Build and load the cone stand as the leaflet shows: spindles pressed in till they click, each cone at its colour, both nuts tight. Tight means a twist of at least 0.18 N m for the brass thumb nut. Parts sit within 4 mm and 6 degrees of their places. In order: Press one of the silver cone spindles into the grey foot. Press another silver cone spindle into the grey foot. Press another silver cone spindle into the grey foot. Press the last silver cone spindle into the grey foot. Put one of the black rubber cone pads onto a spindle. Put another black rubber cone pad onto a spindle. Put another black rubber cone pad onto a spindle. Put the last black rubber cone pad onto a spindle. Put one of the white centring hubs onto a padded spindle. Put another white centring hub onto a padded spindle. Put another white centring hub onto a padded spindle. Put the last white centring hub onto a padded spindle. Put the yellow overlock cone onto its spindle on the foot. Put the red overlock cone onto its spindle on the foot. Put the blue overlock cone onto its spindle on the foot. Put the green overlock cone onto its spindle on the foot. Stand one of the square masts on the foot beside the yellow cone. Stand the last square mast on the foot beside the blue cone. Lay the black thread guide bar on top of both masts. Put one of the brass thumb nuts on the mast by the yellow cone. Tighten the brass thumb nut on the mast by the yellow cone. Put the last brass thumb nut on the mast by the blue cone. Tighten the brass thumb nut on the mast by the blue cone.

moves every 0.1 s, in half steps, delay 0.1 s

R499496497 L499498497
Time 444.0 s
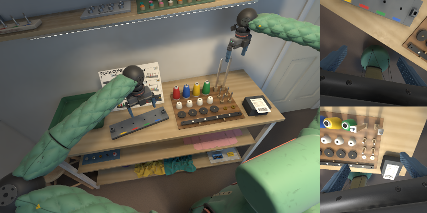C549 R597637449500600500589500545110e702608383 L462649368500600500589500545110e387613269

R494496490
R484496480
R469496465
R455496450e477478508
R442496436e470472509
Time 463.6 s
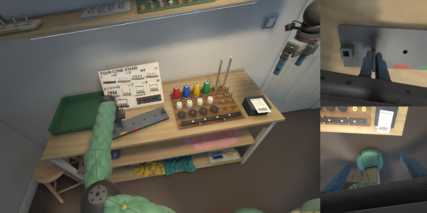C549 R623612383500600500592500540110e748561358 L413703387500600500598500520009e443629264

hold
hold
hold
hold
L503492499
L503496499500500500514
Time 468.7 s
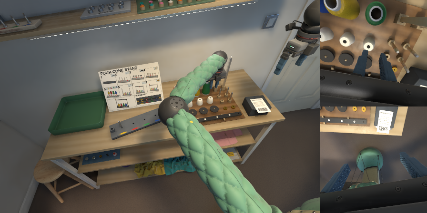C549 R624612383500600500592500540110e748561357 L575684441500600499599500513026e505614336

L565514515
L537508507
L518502501
L505498498
hold
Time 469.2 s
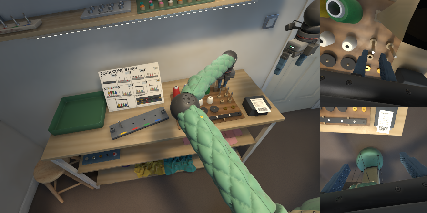C549 R624612383500600500592500540110e747561358 L585687443500600500599500513026e512617340

hold
hold
hold
L497496496
L496496495
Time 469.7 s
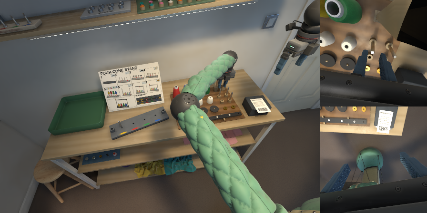C549 R624612383500600500592500540110e748561357 L585687443500600500599500513026e512617340

hold
hold
hold
L499514497e512512507
L496532498
L496550498
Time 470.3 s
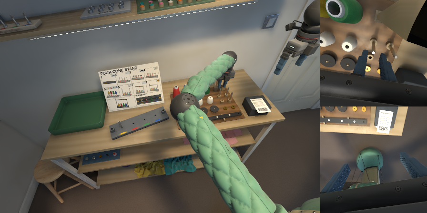C549 R624612383500600500592500540110e748561357 L585689443500600500599500513026e512617340

L499560497
L499550497
L499528497
L500514496
hold
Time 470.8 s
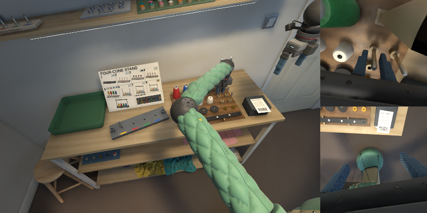C549 R624612383500600500592500540110e748561357 L585703443500600499599500513026e512625341

hold
L499496497503500499474
hold
L498496499500500500500
hold
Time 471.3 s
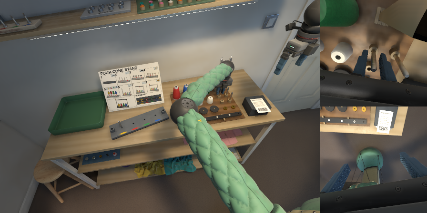C549 R624612383500600500592500540110e748561357 L585703443500600501599500513011e511625341

L499496497
hold
hold
hold
L499482497e516500509
L497466496e511490504
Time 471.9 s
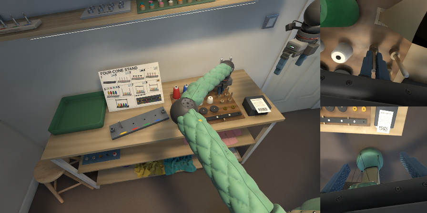C549 R624612383500600500592500540110e748561357 L585702443500600500599500513009e512624341

L494458494e506490501
L484460491e500494500
L460460485e482492490
L438460475e462488477
L421462470500498500500
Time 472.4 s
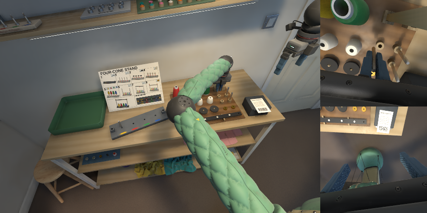C549 R624612383500600500592500540110e747561358 L577691440500600500599500513009e504617336

L408460468
L403464465498498499500e443494459
L399470463e444494457
L399476463e446496457
L399480464500498500500
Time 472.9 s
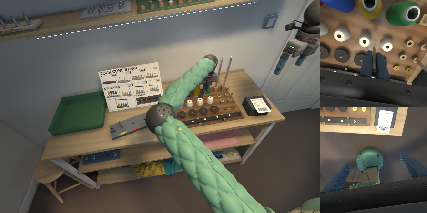C549 R624612383500600500592500540110e748561357 L550683432500600500599500514009e486613322

L396486465
L394492464500498500500e453510458
L394496464e455510457
L398500466500498500500e459514459
L396504465e460518457
